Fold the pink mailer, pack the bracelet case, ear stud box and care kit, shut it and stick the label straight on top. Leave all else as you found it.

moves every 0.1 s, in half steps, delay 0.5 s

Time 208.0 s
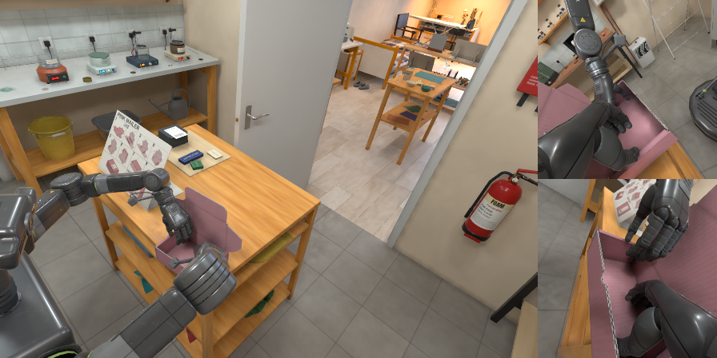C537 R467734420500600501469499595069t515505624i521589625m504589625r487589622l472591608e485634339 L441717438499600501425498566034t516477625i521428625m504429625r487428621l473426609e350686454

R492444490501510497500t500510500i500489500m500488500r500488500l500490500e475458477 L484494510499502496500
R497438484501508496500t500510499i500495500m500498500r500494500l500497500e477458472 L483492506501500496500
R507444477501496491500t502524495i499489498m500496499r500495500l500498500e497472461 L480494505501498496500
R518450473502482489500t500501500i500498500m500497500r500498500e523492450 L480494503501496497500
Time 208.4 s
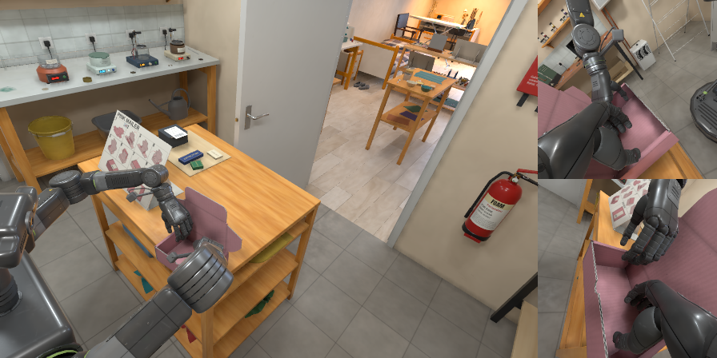C537 R466726419500600502472498596057t515512624i521583625m504585625r487585622l473585609e482628337 L440714438501600500425501566036t515479625i521428625m504428625r487428621l473425609e349684454

R525474470501468491500t500502500i500496500e554526449 L481498500502492499500
R529494475501462496500t499490502i500503501 L486500496503490501500
R531508481499460498500i500502500 L489500493501490502500
R528510484498460501500 L491502493501490502500
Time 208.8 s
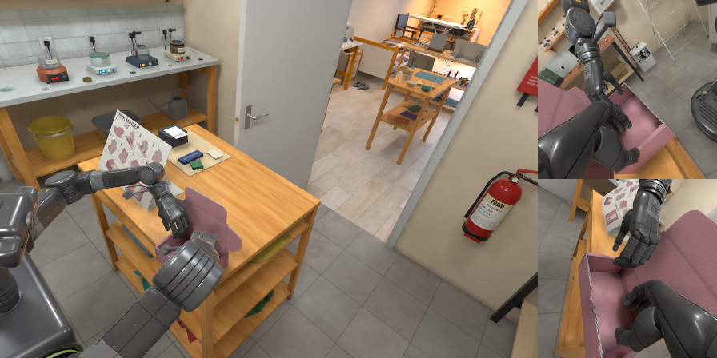C537 R466715417504600503476498597033t516526623i521572625m504576625r487574622l473577609e478620331 L436713440504600500426503567036t515479625i521428625m504428625r487428621l473425609e345684454

R523510488498460501500 L494502494501490502500
R520508491497460503500 L495504493501490504500
R518506496495460504500 L498504494499490504500
R516504498494460506500 L503506497499492503500
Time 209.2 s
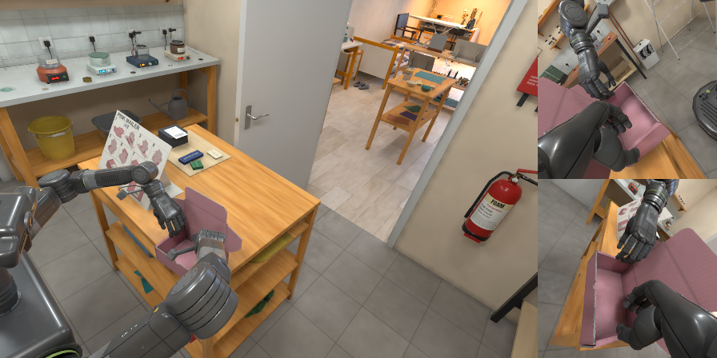C537 R471713412507600505454499589033t515523624i521571625m504572625r487573622l473575609e490628322 L433713440504600501422502562036t515479625i521428625m504428625r487428621l473425609e340684454

R513500502494460506500 L506506500499494503500
R510496503492464507500 L506506500
R505496502493476505500 L504502499499498503500
L501500497498500501500
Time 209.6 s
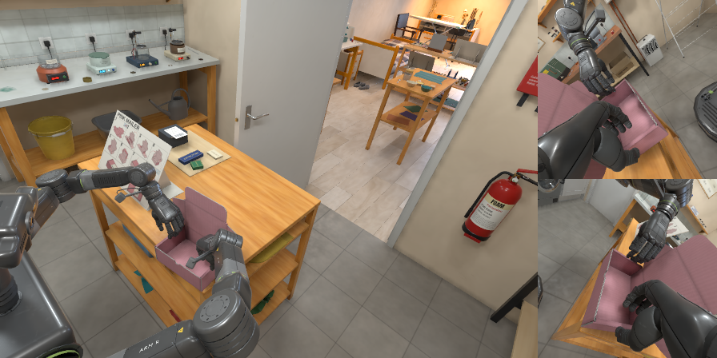C537 R475714411505600505432500573035t515522624i521572625m504572625r487573622l473575609e499641320 L432713439501600501418500557036t515479625i521428625m504428625r487428621l473425609e339684454

R499498498500498500500
hold
R499498496
hold
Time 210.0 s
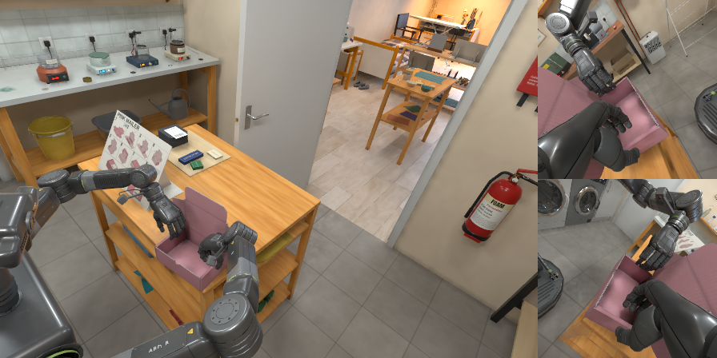C537 R477714411500600500417500556035t515522624i521572625m504572625r487573622l473575609e500649325 L434715440500600500416500555036t515479625i521428625m504428625r487428621l473425609e340684454

hold
hold
hold
L497496497
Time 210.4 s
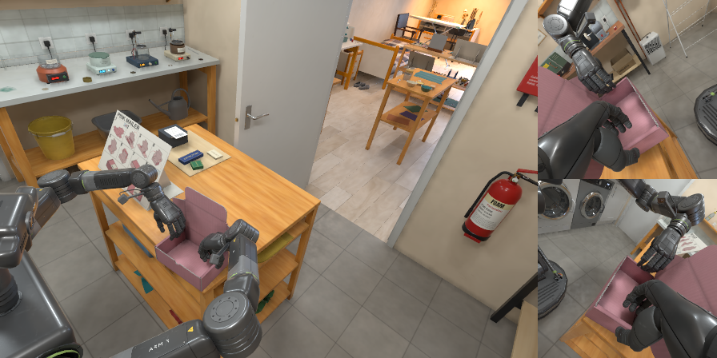C537 R477714411500600500416500555035t515522624i521572625m504572625r487573622l473575609e500649326 L434715439500600500416500555036t515479625i521428625m504428625r487428621l473425609e340684454

hold
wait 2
R500514500500498500500 L499514496500498500500
R503530501 L499530496
R503542501500498500500 L499542496500498500500
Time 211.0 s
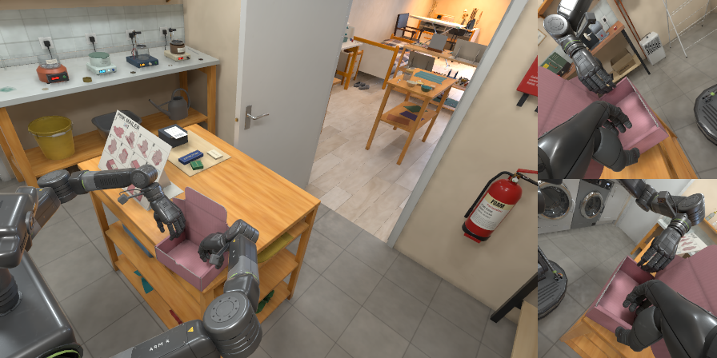C537 R477714411500600500416500555035t515522624i521572625m504572625r487573622l473575609e500649326 L433715439500600500416500555036t515479625i521428625m504428625r487428621l473425609e340684454

R501542502 L499542498
R499542498 L499542498
R497538497 L499538498
R499524496 L499524498
L499510498
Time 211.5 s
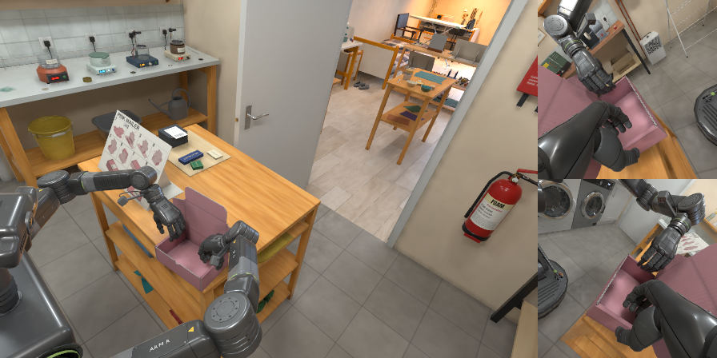C537 R478718412500600500416500554035t515522624i521572625m504572625r487573622l473575609e501652327 L433718439500600500416500554036t515479625i521428625m504428625r487428621l473425609e339686454

L499500498
hold
hold
R499498498t500504500i500496500m500495500r500495500l500496500 Lt500494500i500505500m500505500r500504500l500505500
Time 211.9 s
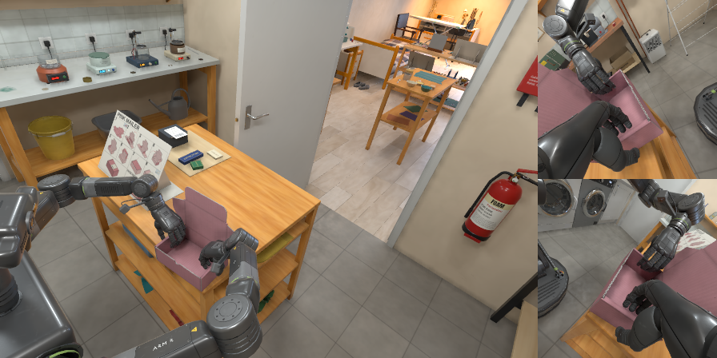C537 R478727412500600500416500554035t515522624i521572625m504572625r487573622l473575609e501655328 L433727439500600500416500554036t515479625i521428625m504428625r487428621l473425609e338690453

hold
Rt500504500i500496500m500495500r500495500l500496500 Li500505500r500504500l500505500
Rt500503500i500496500m500495500r500495500l500495500 Lt500495500i500505500m500505500r500504500l500505500
Rt500503500i500496500m500495500r500495500l500495500 Lt500495500i500505500r500504500l500505500
Rt500503500i500496500m500495500r500495500l500495500 Li500505500m500505500r500504500l500505500
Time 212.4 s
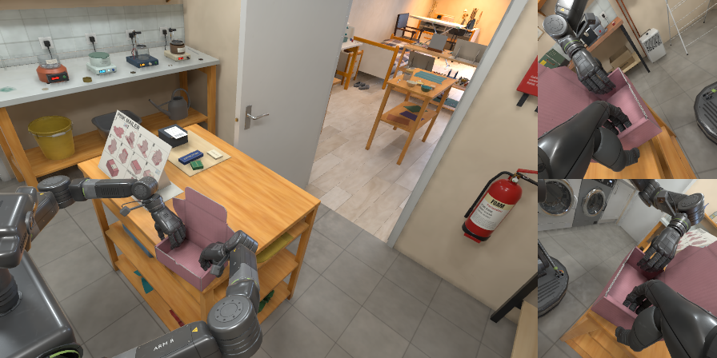C537 R478727412500600500416500554034t515522624i521571625m504571625r487572622l473574609e501655328 L433727439500600500416500554034t515477625i521429625m504429625r487428621l473426609e338690453

Rt500503500i500496500m500495500r500495500l500495500 Lt500495500i500505500m500505500r500504500l500505500
Rt500504500i500496500m500495500r500494500l500494500 Lt500495500i500505500m500505500r500504500l500505500
Rt500504500i500496500m500495500r500494500l500494500 Lt500495500i500505500m500505500r500504500l500505500
Rt500504500i500495500m500495500r500494500l500494500 Lt500495500i500505500m500505500r500504500l500505500
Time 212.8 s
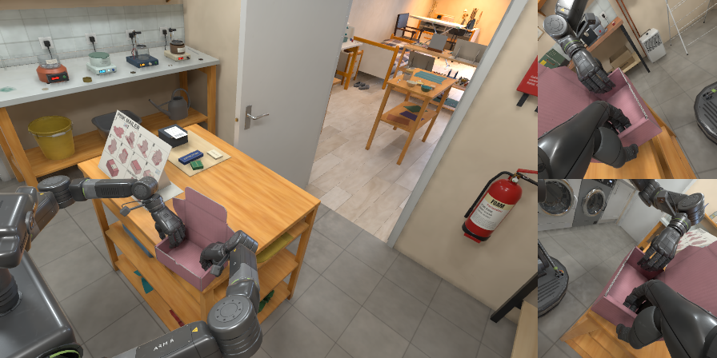C537 R478727412500600500416500554023t515527624i521566625m504564625r487565622l473568609e501655328 L433727439500600500416500554020t515470625i521436625m504436625r487434621l473433609e338690453

Rt500504500i500495500m500495500r500494500l500494500 Lt500499500i500506500m500505500r500504500l500505500
Rt500504500i500495500m500497500r500495500l500494500 Lt500492497i500504498m500501499r500507500l500504500
Rt500499500i500495500m500500499r500499499 Lt501484494i499507497m500502498
Ri500495500 Lt502478491i499509495m501504497r501504499
